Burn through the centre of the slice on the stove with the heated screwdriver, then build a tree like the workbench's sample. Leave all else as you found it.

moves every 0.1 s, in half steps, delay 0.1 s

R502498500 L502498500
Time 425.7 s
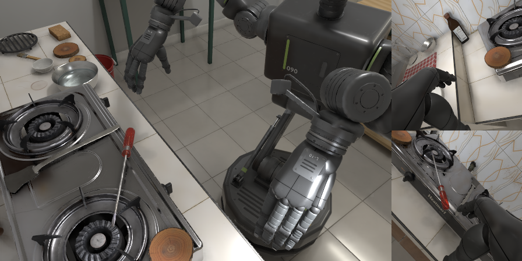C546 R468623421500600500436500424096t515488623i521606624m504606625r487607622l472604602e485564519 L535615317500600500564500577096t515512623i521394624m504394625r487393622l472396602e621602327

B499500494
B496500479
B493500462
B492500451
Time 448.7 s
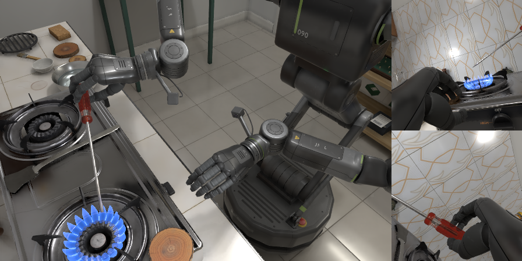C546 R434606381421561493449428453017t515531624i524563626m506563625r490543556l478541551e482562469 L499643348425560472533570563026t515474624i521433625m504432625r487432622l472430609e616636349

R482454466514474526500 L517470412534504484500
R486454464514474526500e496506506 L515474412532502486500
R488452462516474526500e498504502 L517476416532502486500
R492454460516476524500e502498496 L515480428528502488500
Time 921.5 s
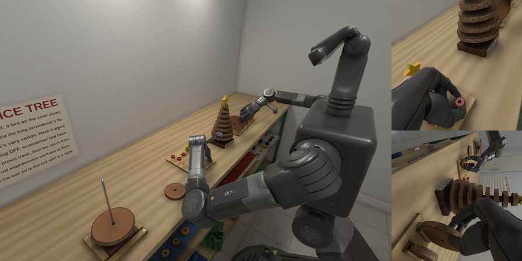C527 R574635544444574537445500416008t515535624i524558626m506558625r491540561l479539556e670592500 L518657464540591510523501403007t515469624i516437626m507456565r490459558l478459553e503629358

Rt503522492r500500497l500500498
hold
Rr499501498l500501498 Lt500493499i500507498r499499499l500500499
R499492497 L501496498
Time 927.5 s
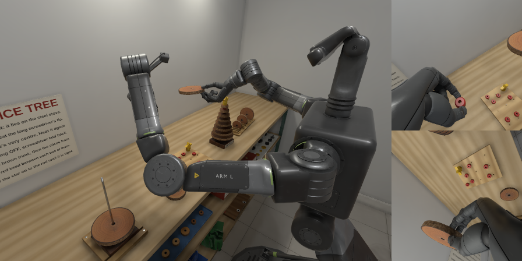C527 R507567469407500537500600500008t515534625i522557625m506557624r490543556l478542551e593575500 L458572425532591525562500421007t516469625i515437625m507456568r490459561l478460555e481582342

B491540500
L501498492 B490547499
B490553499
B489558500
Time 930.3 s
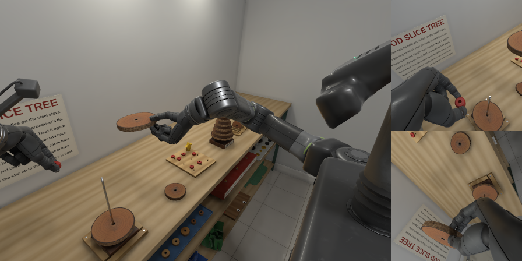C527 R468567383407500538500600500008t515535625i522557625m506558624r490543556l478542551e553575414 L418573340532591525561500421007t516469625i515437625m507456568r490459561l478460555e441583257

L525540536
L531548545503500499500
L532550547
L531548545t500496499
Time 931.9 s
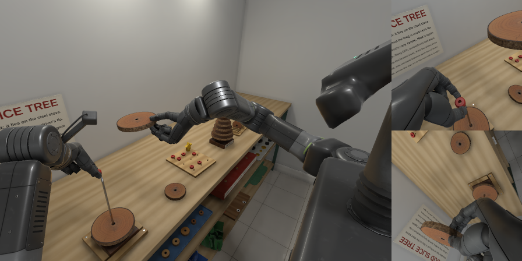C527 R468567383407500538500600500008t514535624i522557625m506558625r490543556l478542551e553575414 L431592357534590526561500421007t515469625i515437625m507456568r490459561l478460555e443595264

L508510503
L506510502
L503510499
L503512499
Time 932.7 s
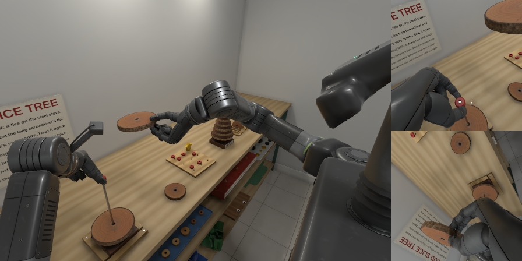C527 R468567383407500538500600500008t514535624i522557625m506558625r490543556l478542551e553575414 L432600358534590526561500421007t515469625i515437625m507456568r490459561l478460555e445600262

L503568499
L503586499
L503598499
L501602498
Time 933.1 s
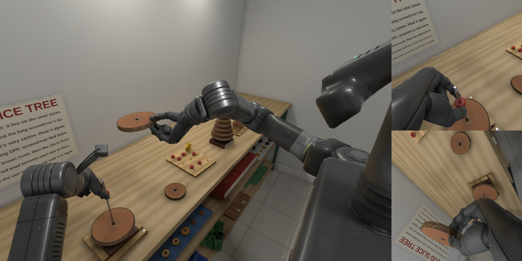C527 R468567383407500537500600500008t514535624i522557625m506558625r490543556l478542551e553575414 L432618358534590526561500421007t515469625i515437625m507456568r490459561l478460555e448610258

Rt505521492i499486494 L501600498e519542477
L501590498t499496499
L501574498
L503552499
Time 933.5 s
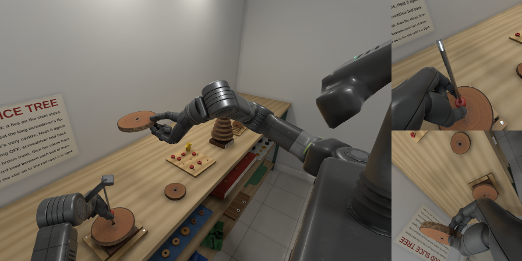C527 R468567383407500538500600500008t514534625i524556625m507558625r490543556l478542551e553575414 L431635358534590526561500421007t515469625i515437625m507456568r490459561l478460555e450616255

Ri497488495m499493497 L503532499t500497499i501503499
L502520501t500499500i500501500
L502512501t501501500i500499500
L503504499t501502500
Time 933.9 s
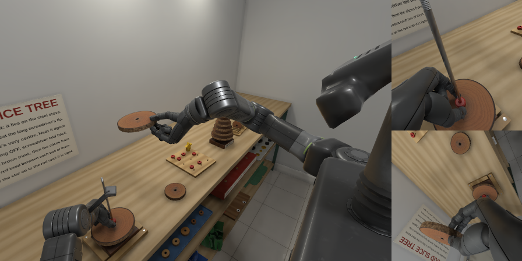C527 R468567383407500538500600500008t514534625i524556625m506558625r490543556l478542551e553575414 L431643358534590526561500421008t515469625i515436626m507456568r490459561l478460555e453620253

L501496498i500498500
L498484495t500503500i500497500
R501500496 L493470489t500506500i500494500m500500501r500500501l500500501
R493510485499500502500 L488452479500502500500t500507500i500494500m500500502r500500502l500500502
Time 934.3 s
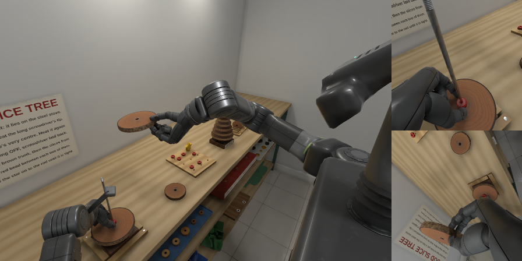C527 R468567383407500538500600500008t514534625i524556625m506558625r490543556l478542551e553575414 L431641357534590526562500421012t515472625i516434626m507456568r490459561l478460555e453620253

R483522471501500504500 L488438468500504500500m500501503r500501503
R472532459501500504500 L488424456500506500500m500500504r500501503l501500502
R465540450500500506500 L491418446500508500500m499500504r500501503
R462544444500500506500 L493414440499510502500r500500502l501500502
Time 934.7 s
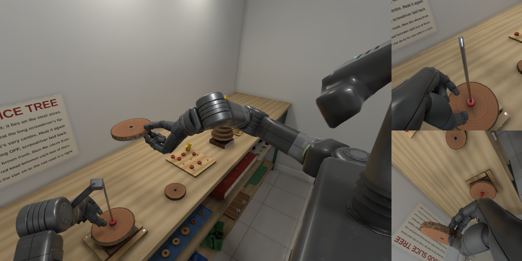C527 R462574375407497538497600500008t514534625i524556625m506558625r490543556l478542551e546578410 L428626348534590525558500419020t515478625i516428626m507457573r490460564l478460558e449613248

R462546444500500506500t506521492i497487495 L493412440499510502500
R463546447500500506500 L493410440498510499500r500500501
R463548447500498506500 L493410440498510499500l500501501
R465544448500498506500 L495412441497510501500
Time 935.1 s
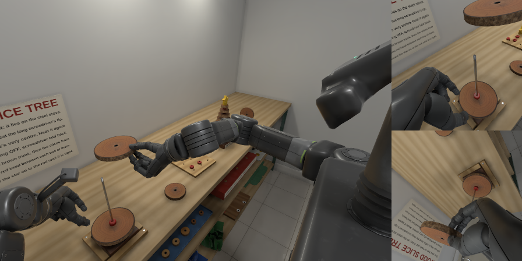C527 R453584364408493538493600500008t515534625i525557625m506558625r490543556l478542551e537584403 L426608336536591522553500415020t515478625i516428626m506457574r490460566l479461559e446605242

R465544450498500506500 L493410440499510502500
R471536456498500506500 L495412441499510502500
R478530465501500504500 L496418444500510500500
R489514482 L497430454498508499500
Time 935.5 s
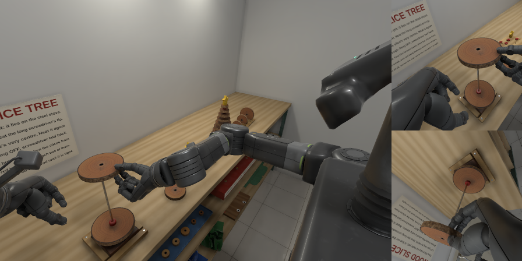C527 R446592355408491538490599500008t515534625i525557625m506558625r490543556l478542551e531588398 L424592324535591520547501412020t515478625i516428626m506457574r490460566l478461560e444598239

L497444465498508499500
R504498501 L500464481
hold
hold
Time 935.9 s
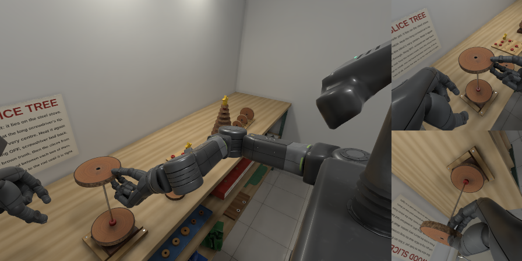C527 R445593354408490538489599500008t515534625i525557625m506558625r490543556l478542551e530589396 L423582318537591517543500410020t515478625i516428626m506457574r490460566l478461560e443591238

L503498499
R504498501499500502500
R504500499
R506502500 L504498501
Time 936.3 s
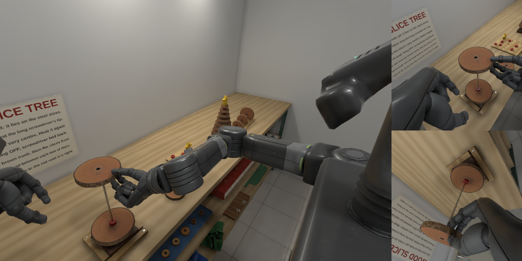C527 R445593354408490538489599500008t515534625i525557625m506558625r490543556l478542551e530589396 L423582318537591517543500410020t515478625i516428626m506457574r490460566l478461560e443591238

R508504501
R508506501
R506506500
R504504501
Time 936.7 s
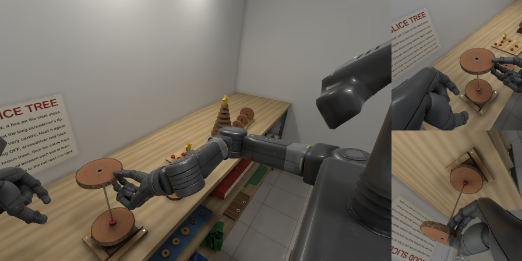C527 R446595354408490538489599500008t515534625i525557625m506558625r490543556l478542551e530590396 L423582318537591517543500410020t515478625i516428626m506457574r490460566l478461560e443591238

R504504501
R504506501 L504496501
R503510499 L504492508499494502500
R503514499 L501488515499490502500
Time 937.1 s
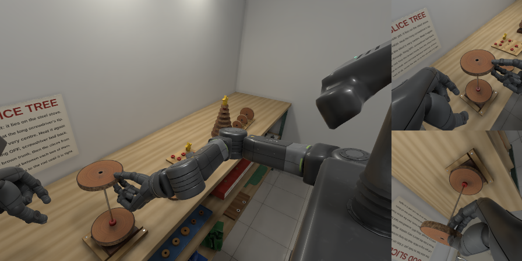C527 R446597354408490538489599500008t515534625i525557625m506558625r490543556l478542551e531591396 L423582318536592518545500411020t515478625i516428626m506457574r490460566l478461560e443591238

R504522501 L500484523502486501500
R504534501 L499482527502482501500
R502552501 L500480530500480500500
R502566501i496486494m499494498 L500478530500478500500e495482515
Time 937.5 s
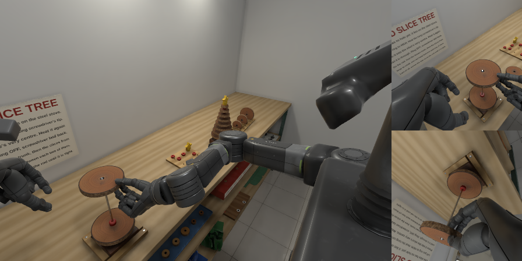C527 R446603354408490538489599500008t515534625i525557625m506558625r490543556l478542551e531594396 L423579323534591522554500416020t515478625i516428626m506457574r490460566l478461560e442590240

R504584501 L501478532500478500500
R503596499 L501478532500478500500
R503602499 L500480530502480501500
R503598499 L499482527501482503500
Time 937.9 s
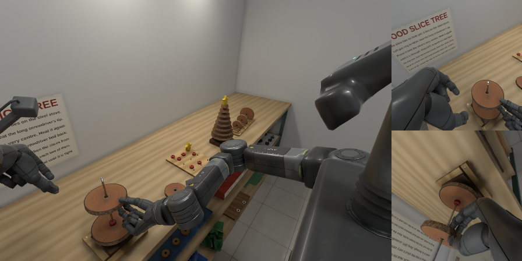C527 R446622354408490538489599500008t515534625i523557625m505558625r490543556l478542551e534603395 L422575330531591527566500425020t515478625i516428626m506457574r490460566l478461560e441586245

R504572499 L500482523499484502500
R504546499 L502484518500486500500
R502524501 L504490512
R502514501
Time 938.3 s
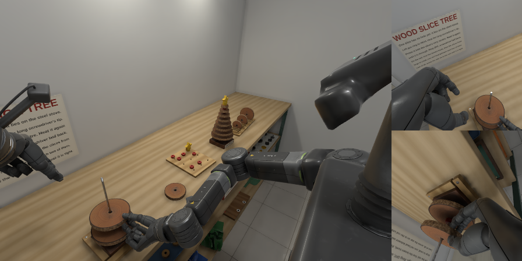C527 R446637354408489538488599500008t515534625i523557625m505558625r490543556l478542551e537612394 L421572335527591530574500433020t515478625i516428626m506457574r490460566l478461560e441584249

R503506499
R503504499t503516495i499489496m500496499 L503498499
Rt501505499i500496499m500499500
R502496501t500499500i500501500m500501500
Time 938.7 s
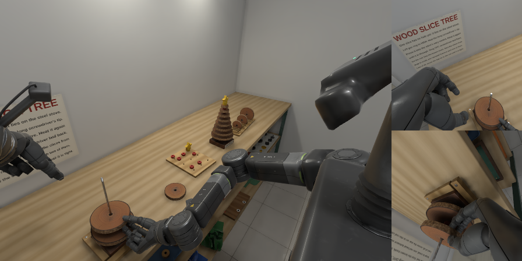C527 R446638353408490538489599500009t515534625i524557625m505558625r490543556l478542551e537612393 L421572335527591530574500433020t515478625i516428626m506457574r490460566l478461560e441584249

R504494499t500499500i499502500
R507496498t500499500i499502500m500502500
R510502497t500499500i499502500m500502500
R514506496t500497499i500503499m500504499
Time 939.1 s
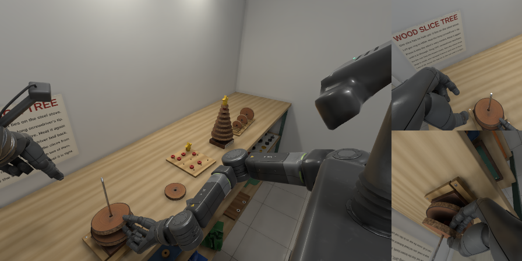C527 R447638353408489538489599500013t515531625i523560626m505560625r490543556l478542551e537612393 L421572335527591530574500433020t515478625i516428626m506457574r490460566l478461560e441584249

R516506497
R517504495500500500500i500502500m500503500
R519500494m499503500
R523492493
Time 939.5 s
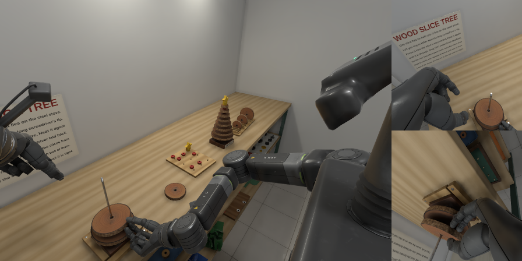C527 R450639352408490538489599500019t515529624i523563625m505563625r490543556l478542551e538614393 L421572335527591530574500433020t515478625i516428626m506457574r490460566l478461560e441584249

R526476492t500501500i500501500m500500501r500498502l500499502
R527458490m501499501r500499504l500499503
R522434493496502501500r500497505l501498505
R517414493494504500500i501500500m501499500r500499506l501499503
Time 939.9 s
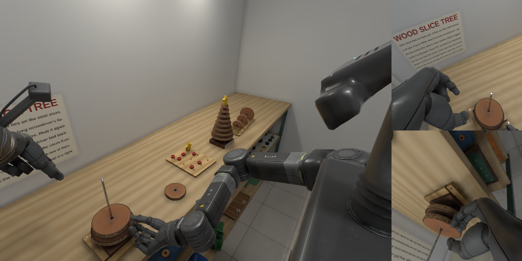C527 R454633350408490538489599499019t515530624i523563625m505564625r490542558l478541553e538613394 L421572335527591530574500433020t515478625i516428626m506457574r490460566l478461560e441584249

R512398496490506499500
R510390497489506500500r500500504l501499503
R507388498487506500500
R508390501487508500500r500500502
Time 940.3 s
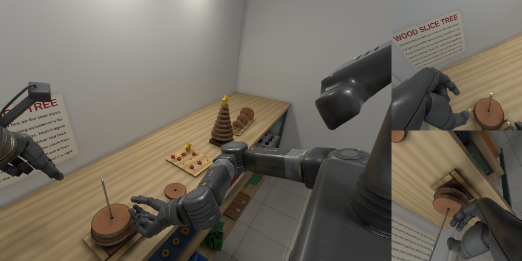C527 R457610349410494542489599491019t515530624i524563625m506563625r490540565l479539558e533602395 L421572335527591530574500433020t515478625i516428626m506457574r490460566l478461560e441584249

R510402514485510501500l500500502
R512416532481510500500r500500501e502440520
R514434556475514500500l500500501e525430543
R517446578470516500500e544450551
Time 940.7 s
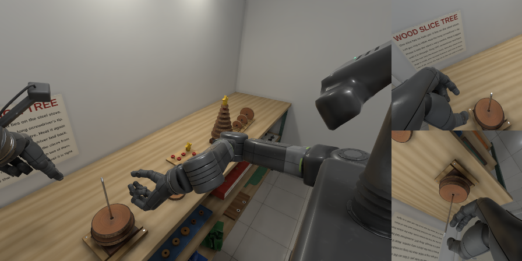C527 R458593354412500548489597480019t515530624i524563625m506563625r490540566l479539560e532594396 L421572335527591531574500433020t515478625i516428626m506457574r490460566l478461560e441584249

R519460591466518499500
R520464596466518499500
R518464595466518499500
R518464595466518499500
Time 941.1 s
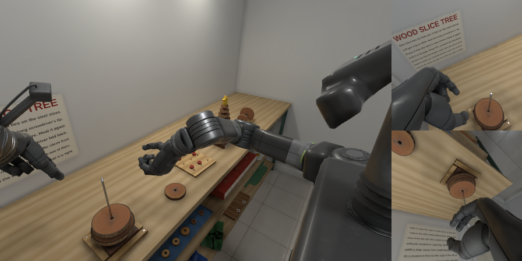C527 R463585376420515558485589457019t515530624i524563625m506563625r490540566l479539560e545588409 L421573335527591530574500433020t515478625i516428626m506457574r490460566l478461560e441584249

R518464595466518499500
R520464596466518499500
R519464598466518499500
R519464598466518499500
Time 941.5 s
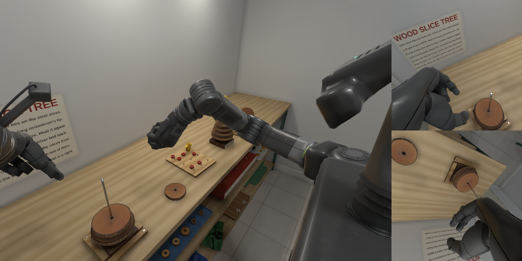C527 R466578396428532562480576438019t515530624i524563625m506563625r490540566l479539560e554587414 L421572335527591530574500433020t515478625i516428626m506457574r490460566l478461560e441584249

R520464596466518499500
R519466591469518498500
R516468582473516499500
R512474563479512499500
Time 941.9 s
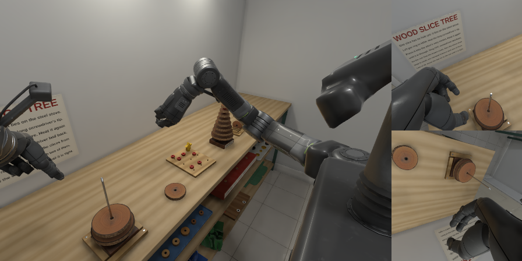C527 R470572415437547561472560425019t515530624i524563625m506563625r490540566l479539560e559584417 L421572335527591530574500433020t515478625i516428626m506457574r490460566l478461560e441584249

R509486535487508500500
R504494512
hold
hold
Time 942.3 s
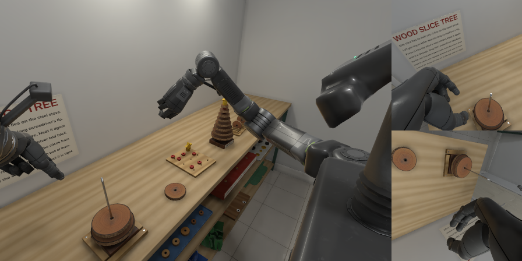C527 R471571420439551561469555423019t515530624i524563625m506563625r490540566l479539560e560583417 L421572335527591530574500433020t515478625i516428626m506457574r490460566l478461560e441584249

hold
hold
B500498500
B501493500
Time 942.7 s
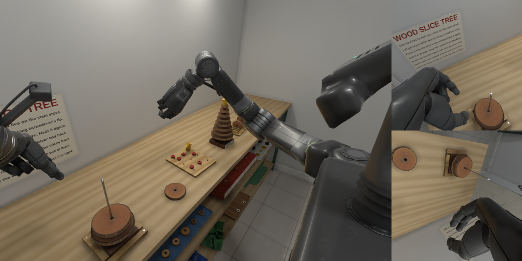C527 R471571420439551561469556423019t515530624i524563625m506563625r490540566l479539560e559583417 L421572335527591530574500433020t515478625i516428626m506457574r490460566l478461560e441584249

B503485500
B504476500
B505468500
B506461500
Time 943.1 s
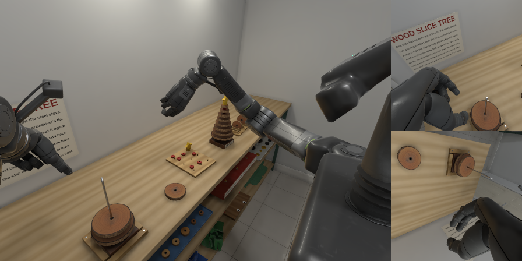C527 R475571428439551561469556423019t515530624i524563625m506563625r490540566l479539560e564583425 L425573343527591531574500433020t515478625i516428626m506457574r490460566l478461560e445583258

B507454500
B508449500
B509444500
B510438500
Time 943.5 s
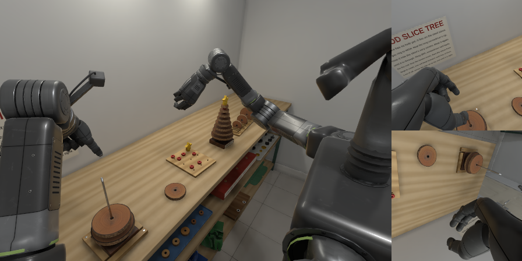C527 R484571444439550561469556423019t515530624i524563625m506563625r490540566l479539560e571583439 L434572359527591530574500433020t515478625i516428626m506457574r490460566l478461560e452584271

B511434500
B511432500
B511431500
B511431501
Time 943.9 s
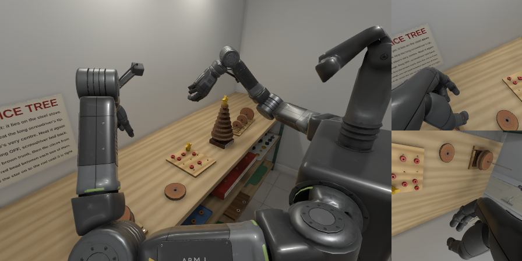C527 R497571470439551561469556423019t515530624i524563625m506563625r490540566l479539560e584583463 L448572385527591530574500433020t515478625i516428626m506457574r490460566l478461560e465584296

B511430501
B511431500
B510434499
B510437500
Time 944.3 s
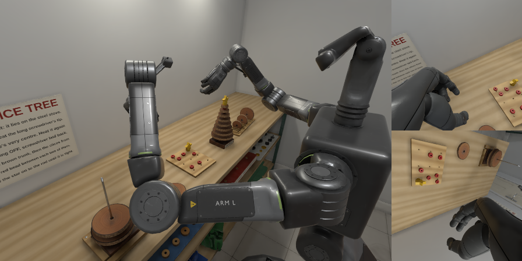C527 R511571496439551561469556423019t515530624i524563625m506563625r490540566l479539560e598583490 L462572411527591530574500433020t515478625i516428626m506457574r490460566l478461560e479584322

B509440500
B509446500
B508451500
B507458501
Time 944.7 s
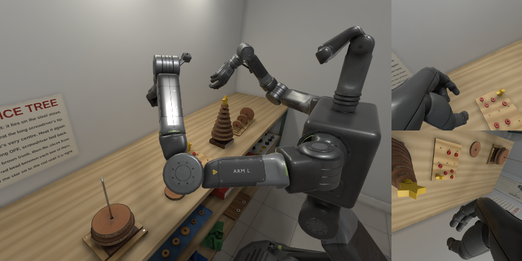C527 R523571519439551561469556423019t515530624i524563625m506563625r490540566l479539560e610583513 L474572433527591530574500433020t515478625i516428626m506457574r490460566l478461560e492584345

B505465500
B504472500
B503480500
B502488500
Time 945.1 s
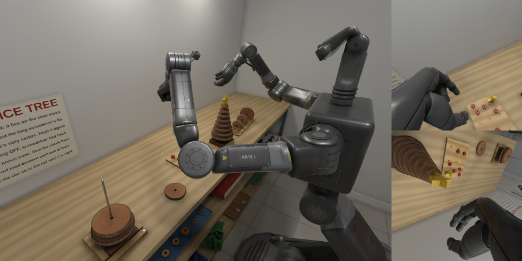C527 R530571532439551561469556423019t515530624i524563625m506563625r490540566l479539560e618583528 L481572446527591530574500433020t515478625i516428626m506457574r490460566l478461560e500584360

hold
hold
hold
hold
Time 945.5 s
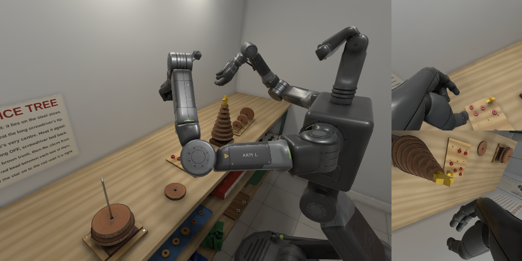C527 R530571532439550561469556423019t515530624i524563625m506563625r490540566l479539560e619583529 L481573447527591531574500433020t515478625i516428626m506457574r490460566l478461560e500584361

hold
R524506517496502501500t500499500i500502500m500502500
R546514531490504503500t500496500i500505500m500505500
R567520544486506504500
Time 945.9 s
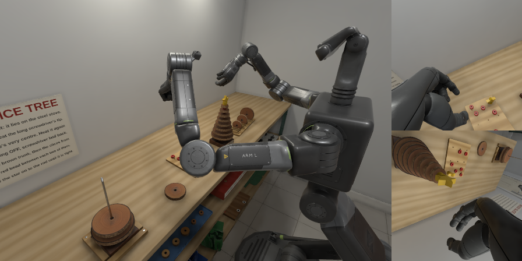C527 R535572535439552560468553422022t515529624i524565625m506565625r490540566l479539560e623585531 L481573447527591530574500433020t515478625i516428626m506457574r490460566l478461560e500584361

R576526554484506503500t500497500
R583528560482506502500
R587530562480508504500
R588530562480508504500
